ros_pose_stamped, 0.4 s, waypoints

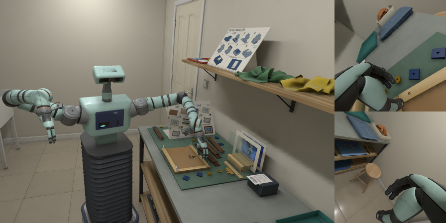R 407 -357 1153, 0 0 -100, 100 3 0, 33, tips 13 17 105, 20 62 105, 6 62 105. L 529 450 933, 0 0 -100, -100 -3 0, 32, tips 13 -17 104, 20 -61 105, 6 -62 105. Base. Camera 1464 -376 1635, -81 49 -33, 50 87 5
right_pose: {position: {x: 0.4072, y: -0.3574, z: 1.1533}, orientation: {x: -0.696, y: -0.718, z: 0.000, w: 0.000}}
right_gripper: {position: 0.0328}
right_thumb: {thumb_x: 0.0128, thumb_y: 0.0165, thumb_z: 0.1046}
right_index: {index_x: 0.0201, index_y: 0.0621, index_z: 0.1050}
right_middle: {middle_x: 0.0056, middle_y: 0.0618, middle_z: 0.1051}
left_pose: {position: {x: 0.5286, y: 0.4501, z: 0.9328}, orientation: {x: 0.717, y: -0.697, z: -0.003, w: 0.000}}
left_gripper: {position: 0.0315}
left_thumb: {thumb_x: 0.0131, thumb_y: -0.0174, thumb_z: 0.1040}
left_index: {index_x: 0.0201, index_y: -0.0613, index_z: 0.1052}
left_middle: {middle_x: 0.0056, middle_y: -0.0617, middle_z: 0.1051}
base: {forward: 0.0000, left: 0.0000, turn_left: 0.000}

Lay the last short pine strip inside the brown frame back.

right_pose: {position: {x: 0.4083, y: -0.3583, z: 1.1528}, orientation: {x: -0.696, y: -0.718, z: 0.000, w: 0.000}}
right_gripper: {position: 0.0326}
right_thumb: {thumb_x: 0.0128, thumb_y: 0.0169, thumb_z: 0.1038}
right_middle: {middle_x: 0.0055, middle_y: 0.0613, middle_z: 0.1051}
left_pose: {position: {x: 0.5291, y: 0.4493, z: 0.9328}, orientation: {x: 0.717, y: -0.697, z: -0.003, w: 0.000}}
left_gripper: {position: 0.0316}
left_thumb: {thumb_x: 0.0129, thumb_y: -0.0174, thumb_z: 0.1039}
left_index: {index_x: 0.0200, index_y: -0.0613, index_z: 0.1051}
left_middle: {middle_x: 0.0055, middle_y: -0.0618, middle_z: 0.1051}
base: {forward: 0.1014, left: -0.0478, turn_left: 0.233}
